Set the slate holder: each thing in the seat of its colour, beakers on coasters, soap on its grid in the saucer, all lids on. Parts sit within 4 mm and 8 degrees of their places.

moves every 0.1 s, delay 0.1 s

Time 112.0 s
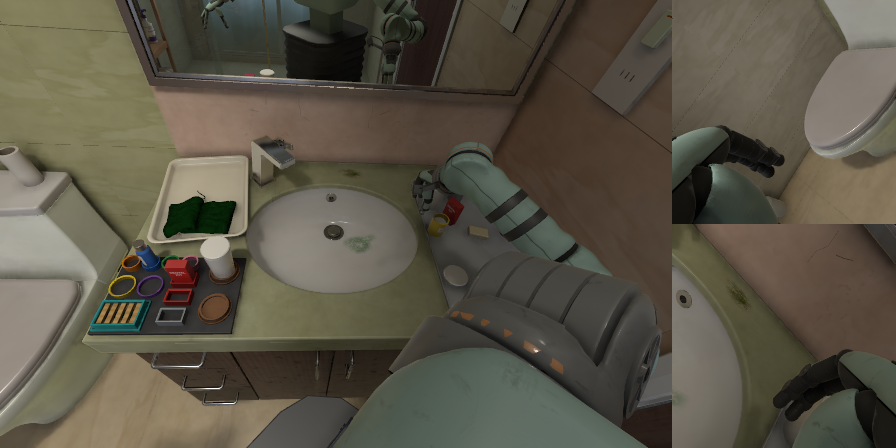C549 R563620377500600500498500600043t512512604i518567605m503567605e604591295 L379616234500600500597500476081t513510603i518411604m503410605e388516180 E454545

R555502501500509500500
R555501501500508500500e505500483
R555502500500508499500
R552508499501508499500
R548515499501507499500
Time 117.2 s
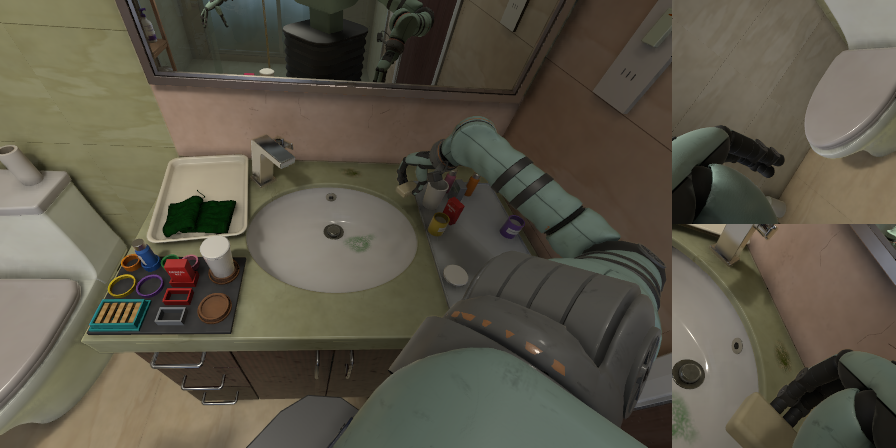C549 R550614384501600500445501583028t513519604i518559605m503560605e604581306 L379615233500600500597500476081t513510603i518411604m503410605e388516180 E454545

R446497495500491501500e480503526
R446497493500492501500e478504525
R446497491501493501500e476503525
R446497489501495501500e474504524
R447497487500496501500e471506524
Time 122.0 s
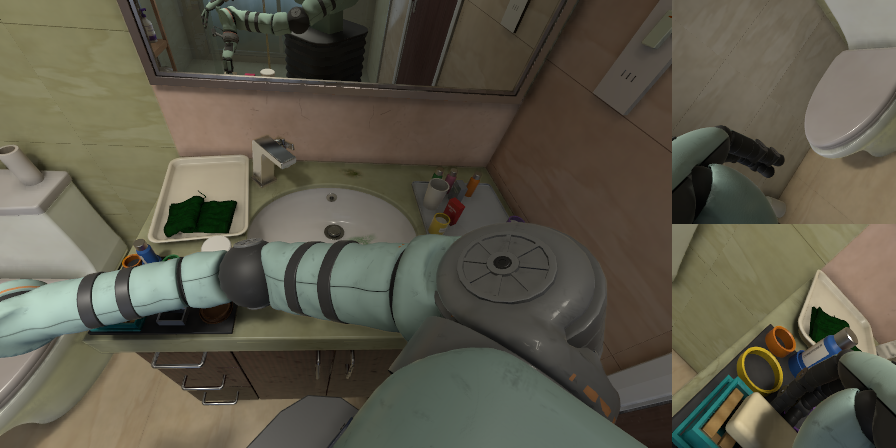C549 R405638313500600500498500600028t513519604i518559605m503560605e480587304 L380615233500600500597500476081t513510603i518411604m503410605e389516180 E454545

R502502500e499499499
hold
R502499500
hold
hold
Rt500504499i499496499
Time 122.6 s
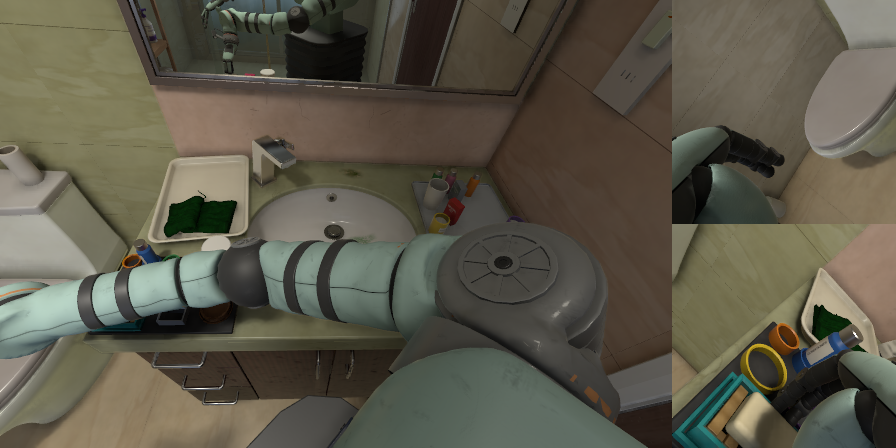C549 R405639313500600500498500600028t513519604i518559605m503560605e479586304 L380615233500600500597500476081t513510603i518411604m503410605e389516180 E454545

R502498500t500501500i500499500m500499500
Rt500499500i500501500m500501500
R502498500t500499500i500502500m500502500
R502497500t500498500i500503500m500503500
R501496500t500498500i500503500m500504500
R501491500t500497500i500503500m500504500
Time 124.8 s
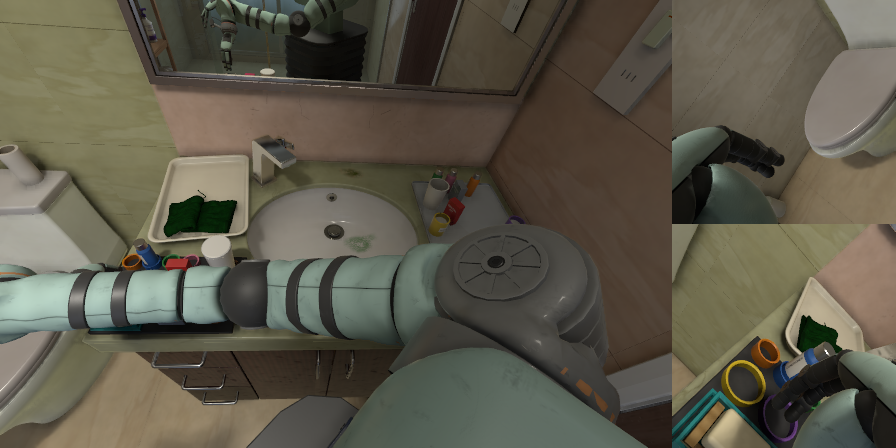C549 R405629313500600500498500600039t512514604i518566606m503566605e481591299 L380615233500600500597500476081t513510603i518411604m503410605e389516180 E454545

R502496501501499500500
R506486505501497500500e503498509
R511476510500496500500t500497500i499502500m500503500e508498520
R519475519499494500500t500492500i499507500m500508500e516504526
R528477529500492500500i500507500m500507500e524510529
R534481535500491500500e531511531
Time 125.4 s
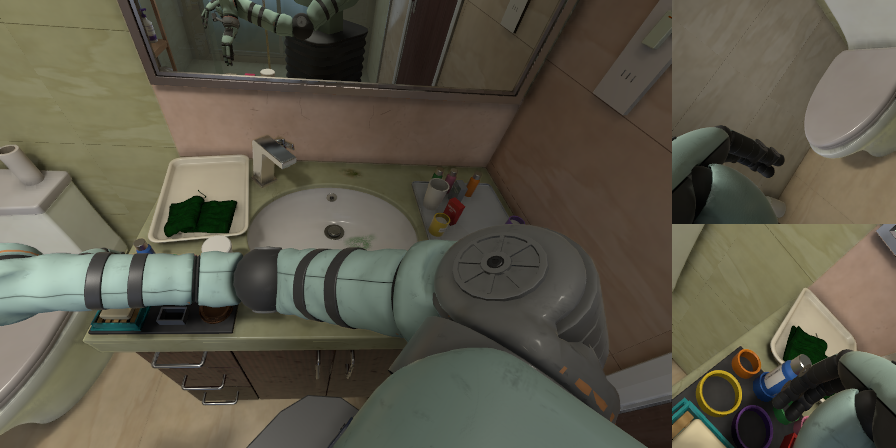C549 R410622318500600500491500600044t512511604i518568606m503568605e485592306 L380615233500600500597500476081t513510603i518411604m503410605e389516180 E454545

R538486537500491500500e535509532
R540490537500492500500e539507532
R541492537500493500500e540504531
R542494536500494499500e542502529
R543496535500494499500e544499526
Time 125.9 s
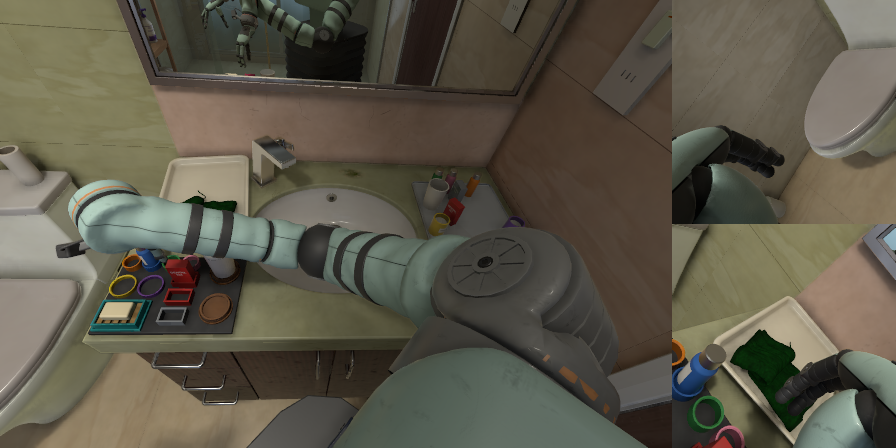C549 R430615338499600500475500597054t512506604i518573606m503573605e506598323 L379615233500600500597500476081t513510603i518411604m503410605e389516180 E454545

R545496534500495500500e547497522
R546497532500496500500e548496518
R547499529e548496514
R548501527500499499500
R549501526
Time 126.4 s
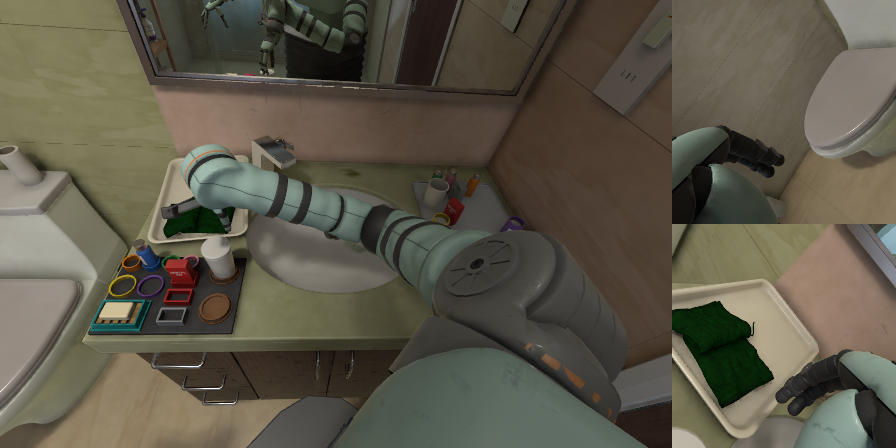C549 R454614356500600500467500594054t512506604i518573606m503573605e532597334 L379615233500600500597500476081t513510603i518411604m503410605e389516180 E454545

R550501524500501500500
R551501521500503500500
R552501518500504500500
R553502515500505499500
R554502512500506499500
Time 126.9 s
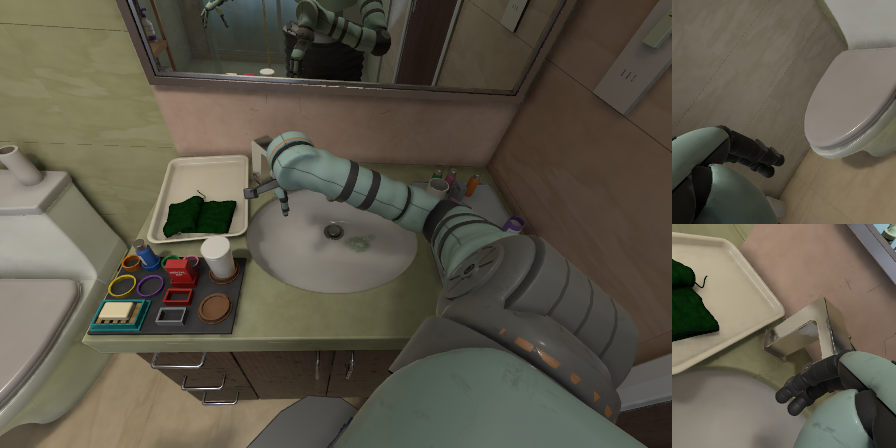C549 R482615368499600500469500595054t512506604i518573606m503573605e560593335 L379615233500600500597500476081t513510603i518411604m503410605e389516180 E454545

R554501509500508500500
R554501506500510500500
R554501502500511499500
R555502499500512499500
R555502495500514499500
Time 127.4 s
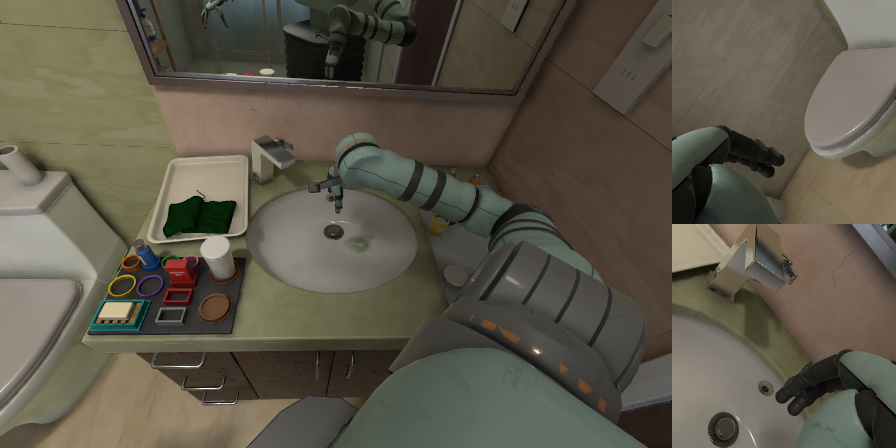C549 R511617373499600500485500599054t512506604i518573606m503573605e585585325 L379615233500600500597500476081t513510603i518411604m503410605e388516180 E454545

R555502492500515499500
R555502490500517500500e528498466
R554502487500518500500e524501464
R551502484500518499500
R549502482500519499500
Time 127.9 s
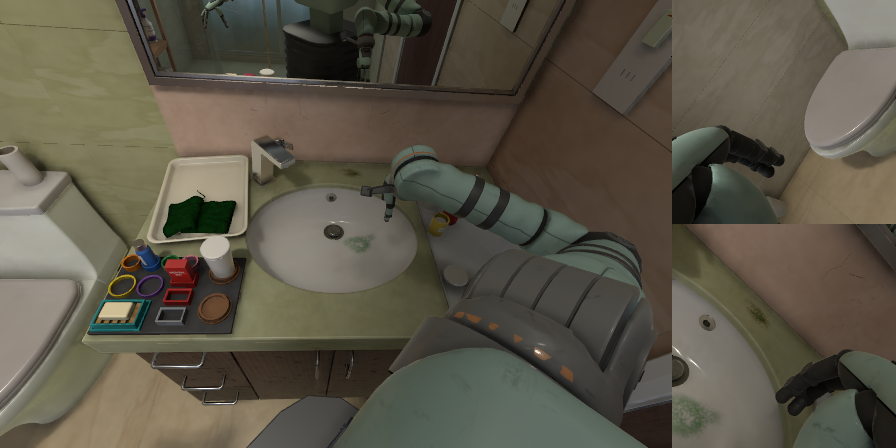C549 R541618369499600500513500599054t512506604i518573606m503573605e603582307 L379615233500600500597500476081t513510603i518411604m503410605e388516180 E454545

R547502481500519499500
R545502480500519499500
R542502479500519500500
R540502478500520500500
R539502477499519499500
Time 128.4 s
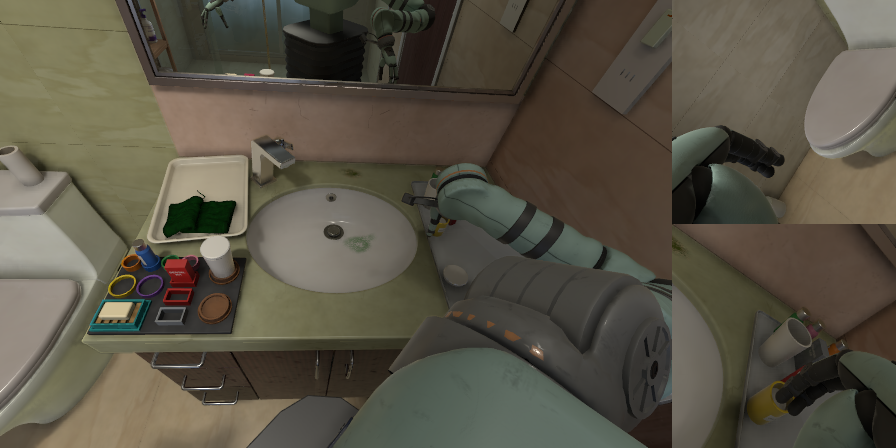C549 R566619359499600501546500589054t512506604i518573606m503573605e611581288 L379615234500600500597500476081t513510603i518411604m503410605e388516180 E454545

R537502477499519499500
R535502476500519500500
R535501476500519500500
R534501476500519500500
R533501476500519499500
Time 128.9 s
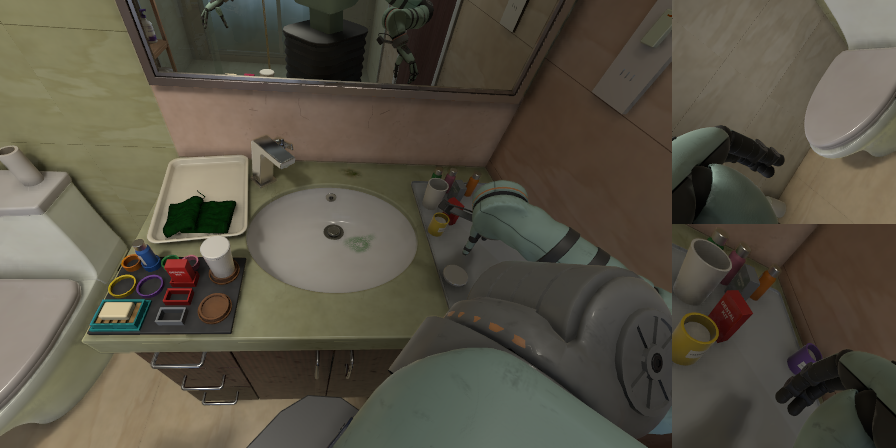C549 R586620347499600501574500567054t512506604i518573606m503573605e614581271 L379615234500600500597500476081t513510603i518411604m503410605e388516181 E454545

R532502475499519499500e493510473
R531505475499519500500e488518472
R529509475500518500500e483522473
R528512476500518499500e483520476
R524519479500518499500
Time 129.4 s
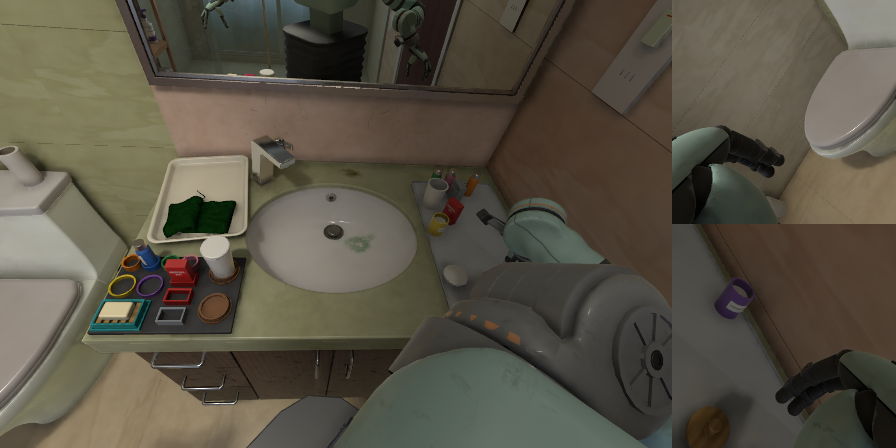C549 R603623333499600501593500537054t512506604i518573606m503573605e609586255 L379615234500600500597500476081t513510603i518411604m503410605e388516181 E454545

R519525482499516500500
R511524489499512500500
R505520496500507500500
R501512499500503500500
hold
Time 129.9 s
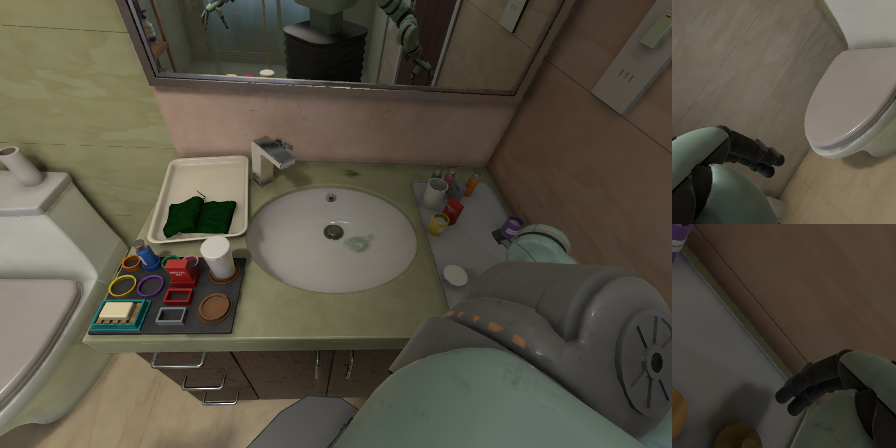C549 R612636326499600500599501512054t512506604i518573606m503573605e603593249 L379616234500600500597500476081t513510603i518411604m503410605e388516181 E454545

hold
hold
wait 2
R499499500
hold
hold
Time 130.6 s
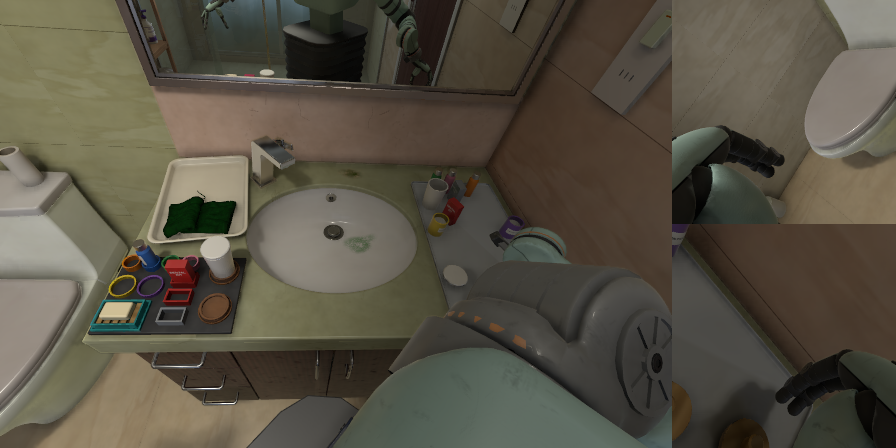C549 R612637326500600500599500511054t512506604i518573606m503573605e603594250 L379616234500600500597500476081t513510603i518411604m503410605e388516181 E454545

hold
R500510498
R500520497
R500518498
R501512499t501504500i500498500m500497500
R500506500t501506500i500493500m500492500
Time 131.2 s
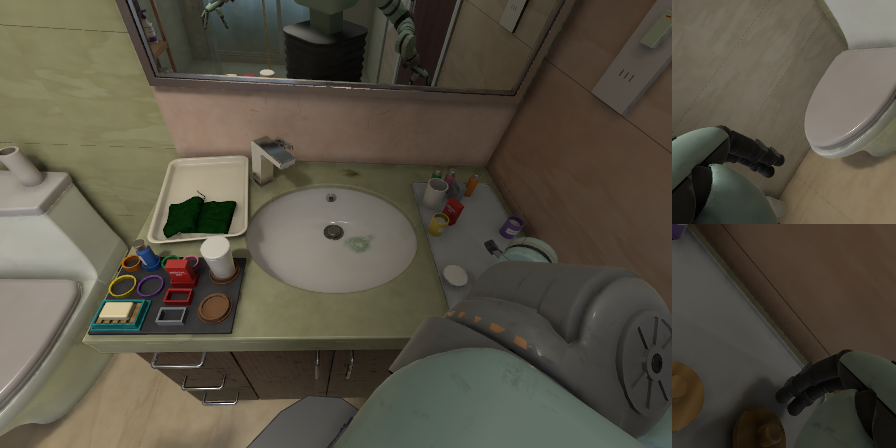C549 R611643325500600500599500511054t512506604i518573606m503573605e601595249 L379616234500600500597500476081t513510603i518411604m503410605e388516181 E454545

Rt500506500i500489500m500489500
Rt500506500i500494500m500495500
R501499499i500495500m500495500
Rt500502500i500498499m500499500
Rt500505500i500495499m500498500
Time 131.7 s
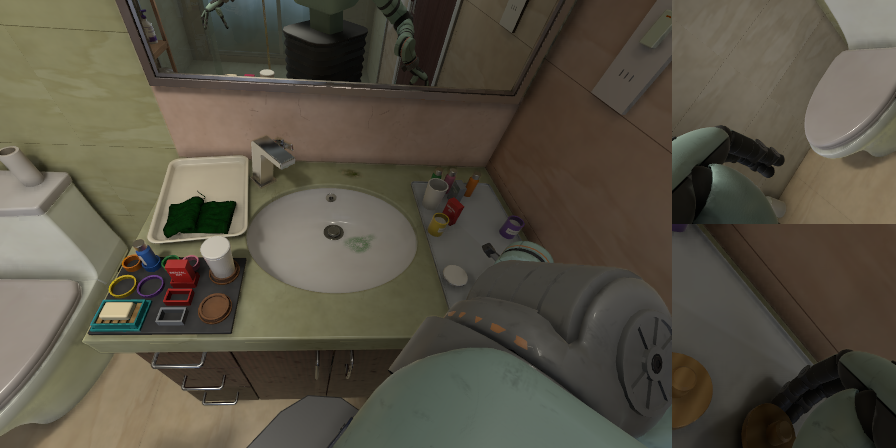C549 R611645325500600500599500511040t513512604i518565606m503564605e601596249 L379616234500600500597500476081t513510603i518411604m503410605e388516181 E454545

R500499500t501510499i499494499m500498499
hold
Rt501510499i500493499m500496499
hold
R501497500
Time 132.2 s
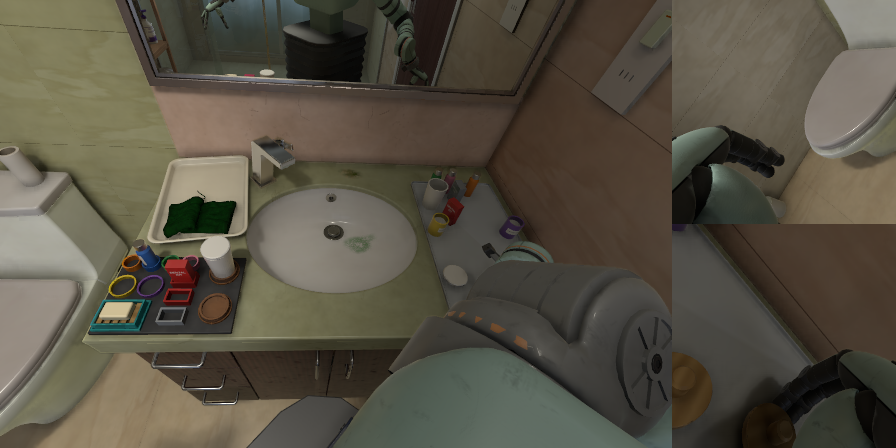C549 R611645325500600500599500511038t513513604i518564605m503563605e601596249 L379616234500600500597500476081t513510603i518411604m503410605e388516181 E454545

R501487502500499499500e505495502
R502478507500496499500
R506477519500491500500
R511480530500487500500
R513486537500484500500
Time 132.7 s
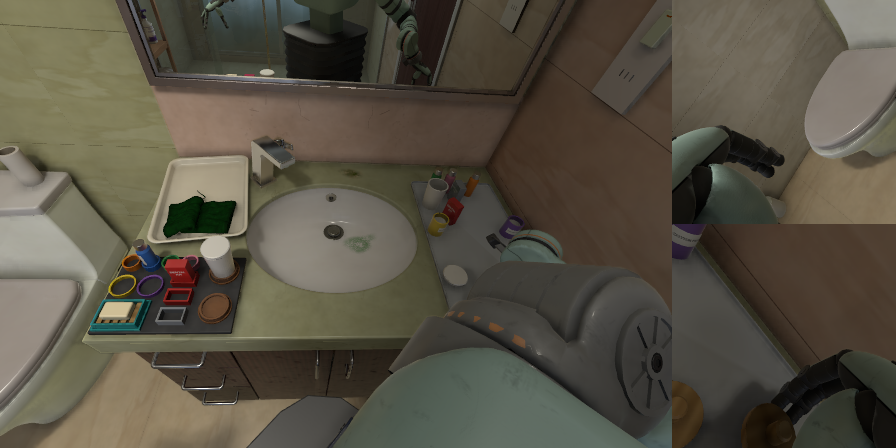C549 R613638330500600500598500518038t513512604i518563605m503563605e605592252 L379615234500600500597500476081t513510603i518411604m503410605e388516181 E454545

R513491539500483500500
R513494538501483500500
R512494534501483500500
R507483523501483500500
R503472511501483500500e507485500
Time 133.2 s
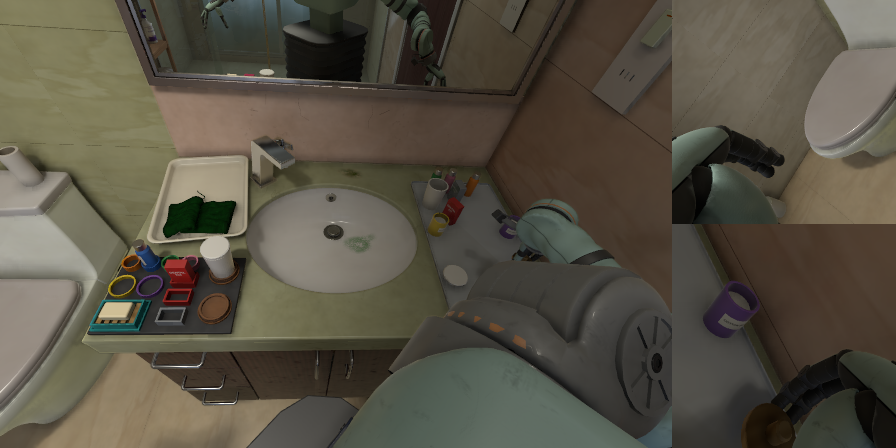C549 R620634350500600499588500547038t513512604i518563605m503563605e611585265 L379615234500600500597500476081t513510603i518411604m503410605e388516181 E454545

R503469507501483500500e504491496
R504472510501483500500e500500500
R508484521500483500500e498506512
R511496532500483500500e499504523
R513502538500483500500e500500529
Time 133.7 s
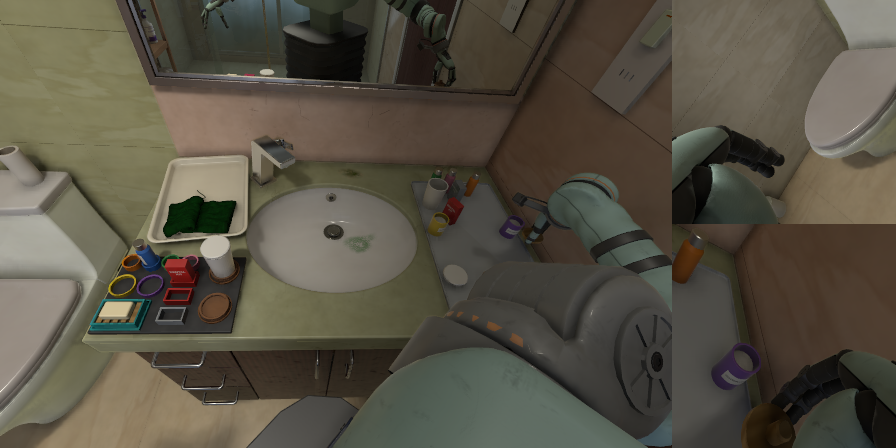C549 R623621358500600500568500573038t513512604i518563605m503563605e613582267 L379615234500600500597500476081t513510603i518411604m503410605e388516181 E454545

R513505539500484500500
R512509536501485500500
R510512530501487499500
R506514519501492499500
R503515508501496500500
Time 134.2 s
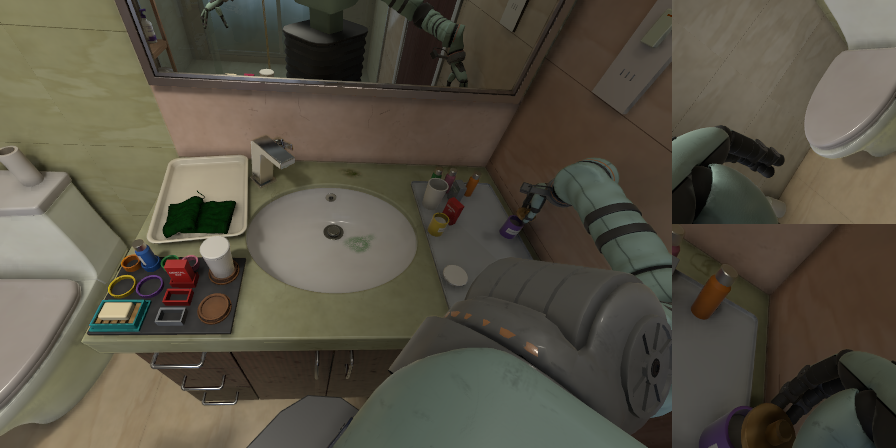C549 R629625378500600500544500590038t513512604i518563605m503563605e612582283 L379615234500600500597500476081t513510603i518411604m503410605e388516180 E454545

R501510502
hold
R500499498500500499500
hold
hold
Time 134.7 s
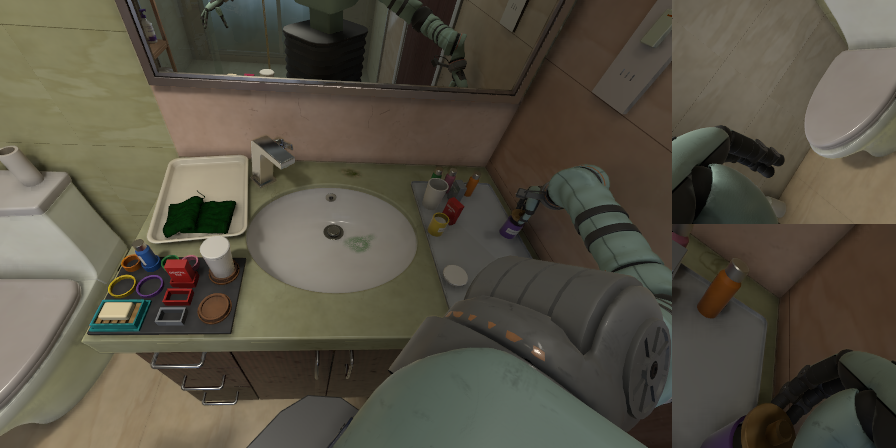C549 R630630380500600500540500591038t513512604i518563605m503563605e610584286 L379615234500600500597500476081t513510603i518411604m503410605e388516180 E454545

R500500499
R500503500
R500504500
R500503499500500499500
R500503499
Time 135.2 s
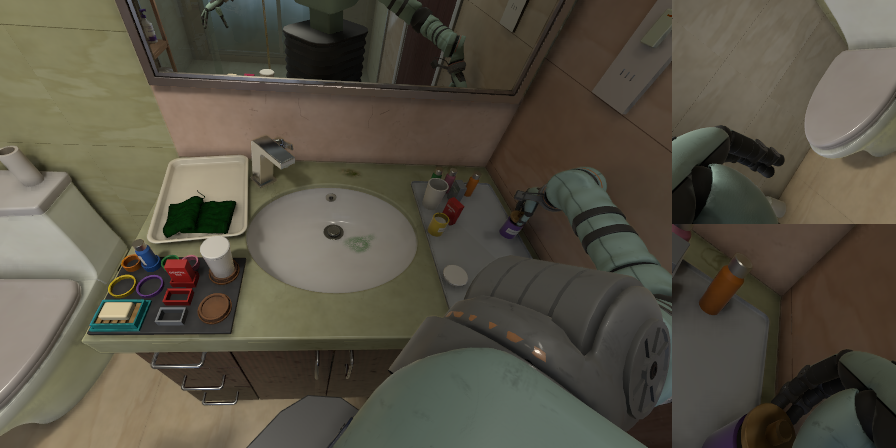C549 R630631380500600500540500591038t513512604i518563605m503563605e610585286 L379615234500600500597500476081t513510603i518411604m503410605e388516180 E454545

R500503499500500500500
R500503499
R500503499
R500503498
hold
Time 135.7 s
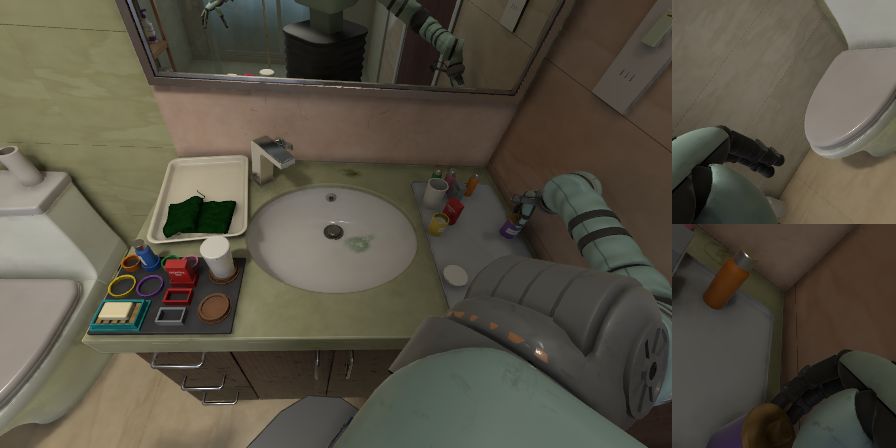C549 R630634381501600500540500591038t513512604i518563605m503563605e609586286 L379615234500600500597500476081t513510603i518411604m503410605e388516180 E454545

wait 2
R501500499t500508499i499495499m501498499
R501499499t500503500i500498500m500499500
Rt500499500i500501500m500501500
Rt500499500i500501500
R500501498t500498500i500502500m500502500
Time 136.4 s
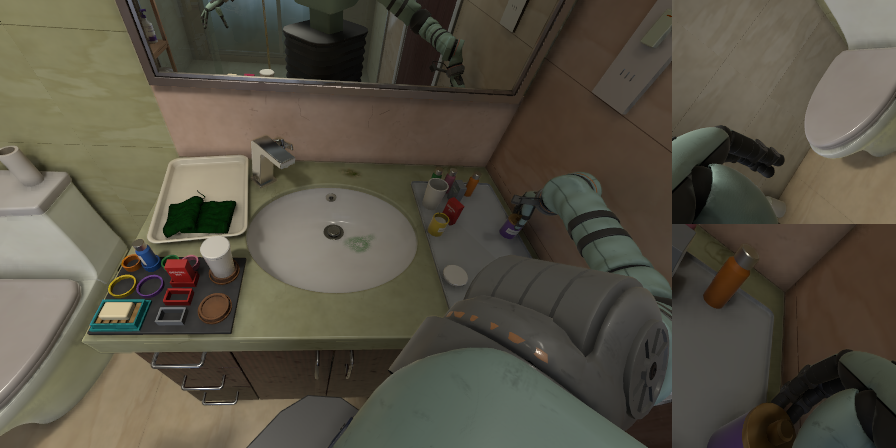C549 R630634380501600500540500591040t513511604i518564605m503564605e609586286 L379615234500600500597500476081t513510603i518411604m503410605e388516181 E454545

R499504498500500501500t500498500i500502500m500503500
R499505498t500495500i500506500m500507500
R500504499t500504500i499497500m500497500
R500502499t500506500i499495500
Ri500495500m500495500
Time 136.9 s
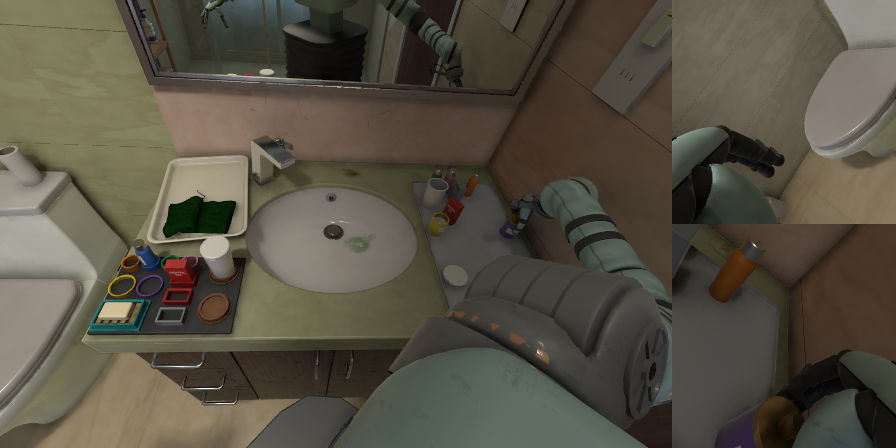C549 R630637380500600500540500591044t513510604i518566605m503566605e609587286 L379615234500600500597500476081t513510603i518411604m503410605e388516180 E454545

R500499499t500505500i500496500m500496500
Rt500503500i500498500m500499500
Rt500507499i500496499
Rt501511498i500493499m500497499
hold
Rt501511498i500492499m500495499
hold
